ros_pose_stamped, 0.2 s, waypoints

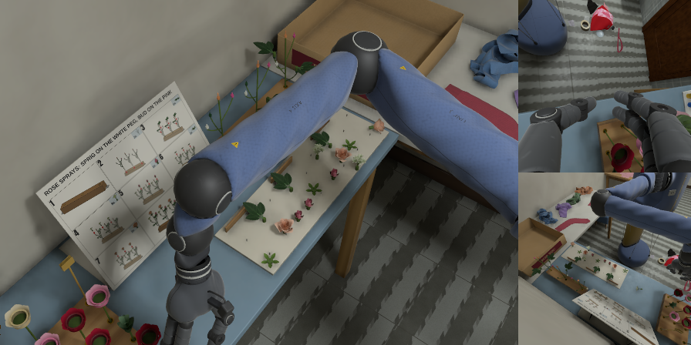R 700 -449 177, 13 40 -91, 89 35 28, 28, tips 0 -26 176, 15 25 178, -15 25 178. Base. Camera 730 -60 1183, -22 -58 -78, -94 35 0
pose: {position: {x: 0.7002, y: -0.4485, z: 0.1765}, orientation: {x: -0.529, y: -0.820, z: -0.210, w: 0.057}}
gripper: {position: 0.0278}
thumb: {thumb_x: 0.0000, thumb_y: -0.0255, thumb_z: 0.1763}
index: {index_x: 0.0152, index_y: 0.0248, index_z: 0.1780}
middle: {middle_x: -0.0152, middle_y: 0.0247, middle_z: 0.1785}
base: {forward: 0.0000, left: 0.0000, turn_left: 0.000}

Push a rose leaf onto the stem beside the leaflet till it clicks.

pose: {position: {x: 0.6965, y: -0.4469, z: 0.1698}, orientation: {x: -0.518, y: -0.821, z: -0.233, w: 0.060}}
thumb: {thumb_x: 0.0000, thumb_y: -0.0251, thumb_z: 0.1762}
index: {index_x: 0.0152, index_y: 0.0252, index_z: 0.1777}
middle: {middle_x: -0.0152, middle_y: 0.0252, middle_z: 0.1784}
